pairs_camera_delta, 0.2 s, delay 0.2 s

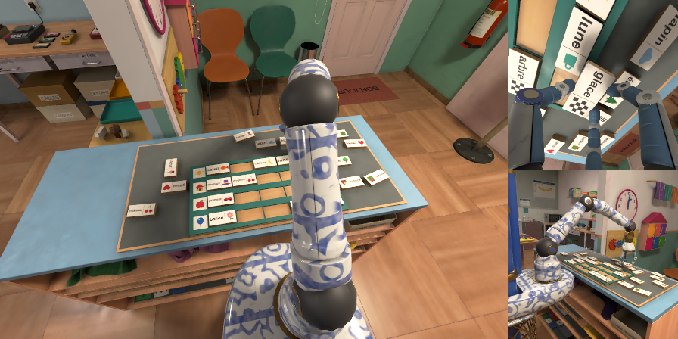R 165 -110 837, 0 59 80, -13 -80 59, 46, tips 0 -37 147, 23 16 145, -23 16 145. Base. Camera 664, 0 -62 -79

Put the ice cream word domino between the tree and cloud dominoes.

position x=+47 y=+86 z=-61 rotation rx=-1.1 ry=-0.5 rz=-1.4 grip=-15 thumb thumb_x=+0 thumb_y=+14 thumb_z=-4 index index_x=-2 index_y=-11 index_z=-2 middle middle_x=+1 middle_y=-10 middle_z=-2 | base forward=+0 left=+0 turn_left=+0.0
